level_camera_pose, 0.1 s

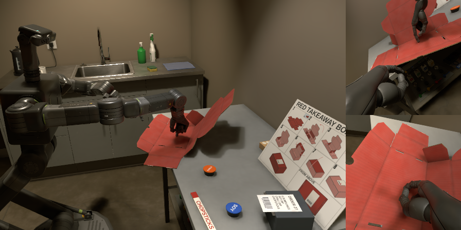R -19 647 1213, -28 93 -24, 44 34 83, 0, tips 33 78 94, 25 110 122, 5 40 64, -10 38 59, -22 37 54. L -249 643 1406, 14 98 -17, -99 13 -3, 0, tips 33 -77 95, 28 -110 121, 5 -40 64, -10 -37 59, -22 -37 54. Base. Camera 1530, -1 40 92, 100 3 0
R495662553472593476544534583000t500500500i500500500m500500500r500500500l500500500 L438661602514598483401513497000t500500500i500500500m500500500r500500500l500500500 B500500500

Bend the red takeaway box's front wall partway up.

R495664553471592474544537582000t499500500i501517491m500499500r499500500 L438661602514598483401513497027t491557532i495504503m500481549r499498535l501504521
